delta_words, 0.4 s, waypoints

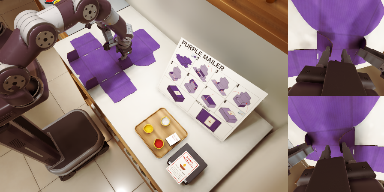R -131 844 746, -20 94 27, 55 33 -77, 40. L -204 843 849, 20 94 -28, 55 -34 -76, 40. Base. Camera 917, -1 87 49, 100 1 0

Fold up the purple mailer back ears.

R left 13 down 26 away 17 tipaway 4 tipleft 3 L right 13 down 25 near 17 tipnear 4 tipright 3 B500500500
